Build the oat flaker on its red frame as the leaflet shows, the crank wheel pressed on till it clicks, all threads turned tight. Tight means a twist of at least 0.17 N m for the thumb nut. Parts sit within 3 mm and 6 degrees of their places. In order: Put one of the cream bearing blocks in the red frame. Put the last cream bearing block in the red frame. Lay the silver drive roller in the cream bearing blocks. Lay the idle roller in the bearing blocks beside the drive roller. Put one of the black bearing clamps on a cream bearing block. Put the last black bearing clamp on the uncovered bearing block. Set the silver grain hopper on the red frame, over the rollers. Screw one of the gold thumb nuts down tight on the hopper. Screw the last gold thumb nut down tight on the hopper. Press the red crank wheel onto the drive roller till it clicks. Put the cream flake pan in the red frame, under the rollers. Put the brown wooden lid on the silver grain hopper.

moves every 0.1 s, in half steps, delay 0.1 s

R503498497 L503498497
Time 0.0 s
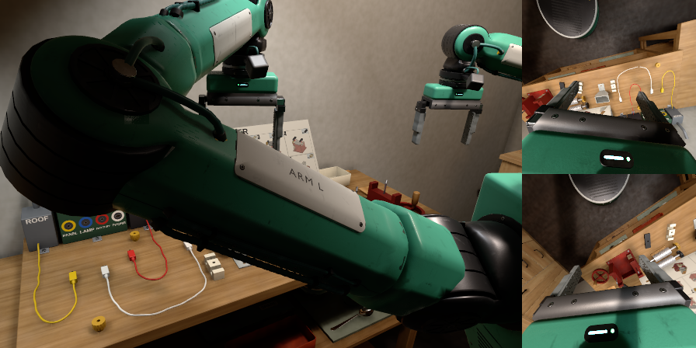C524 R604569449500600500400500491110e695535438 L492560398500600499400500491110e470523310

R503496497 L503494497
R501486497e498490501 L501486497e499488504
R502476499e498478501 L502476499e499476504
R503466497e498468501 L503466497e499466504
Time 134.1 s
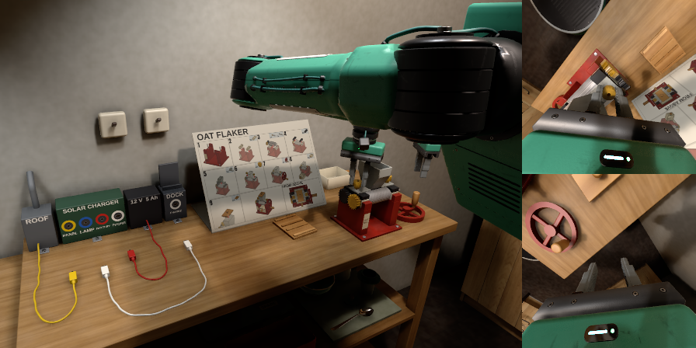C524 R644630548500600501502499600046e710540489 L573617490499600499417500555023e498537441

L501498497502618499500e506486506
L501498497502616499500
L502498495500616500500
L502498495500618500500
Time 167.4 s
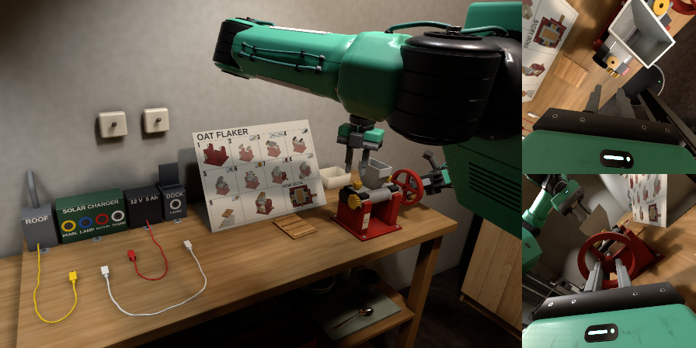C524 R619626510412501453462557572025e713584466 L567604481500600500585501447029e490520436

hold
hold
R499496496
hold
R499496496
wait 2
R487500488499500503500e491500505
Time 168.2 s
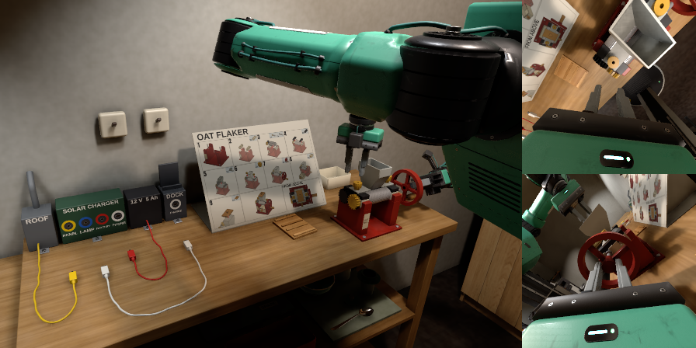C524 R619626510412501453462557572025e713584466 L567604481500600500585500447029e490520436

R476500481e490504502
R479498484
hold
R499498496
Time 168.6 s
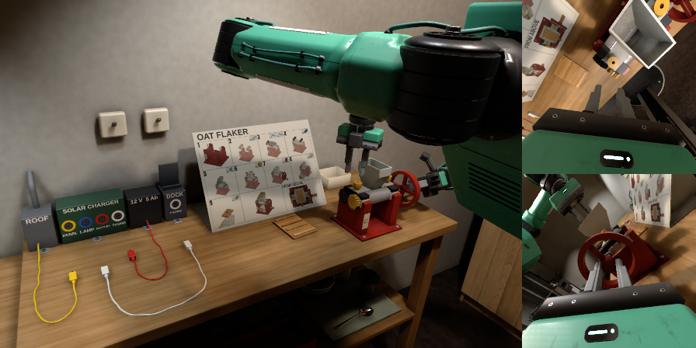C524 R615626508412500453461557572025e712584466 L567604481500600500585500447029e490520436

hold
R499498498498500501500
hold
hold
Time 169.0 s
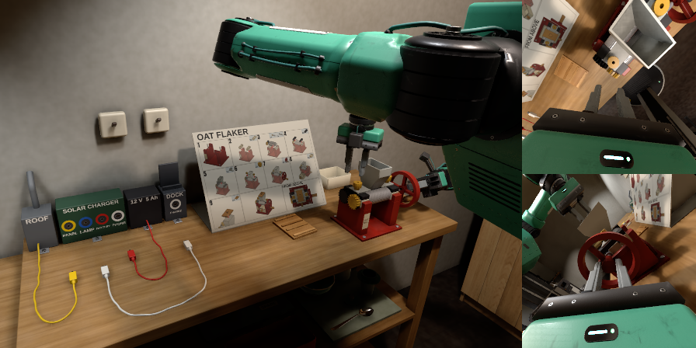C524 R615627508412499453461558572025e712584466 L567604481500600500585500447029e490520436

R494496494500502500500
R489496493
R489498493
R491498493
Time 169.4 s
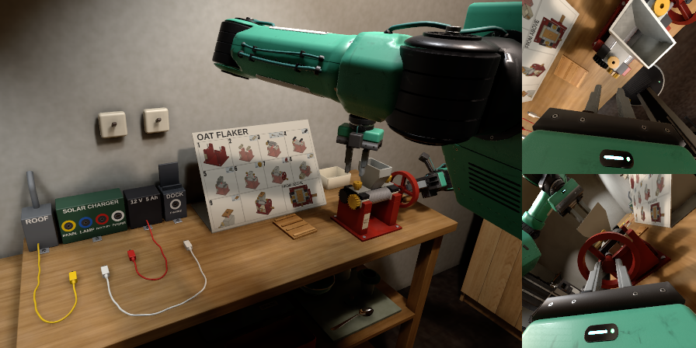C524 R614627507412499453462558572025e712585465 L567604481500600500585500447029e490520436

R490498491
R488496491
R491496493
hold
